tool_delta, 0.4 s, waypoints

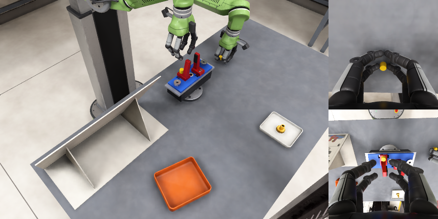R 66 611 729, 4 100 -4, 70 0 71, 29, tips 18 -23 146, 18 22 147, -18 22 147, -18 -22 147. L 288 815 921, -4 100 4, -70 0 -71, 0, tips 18 10 144, 18 -7 144, -18 -15 146, -18 15 146. Base. Camera 828, 0 80 60, 100 -1 0

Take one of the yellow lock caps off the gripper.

R513501541500500501501t500500500i500500500m500500500r500500500 L499500479500500500534t500515503i500482503m500492501r500508501 B500500500
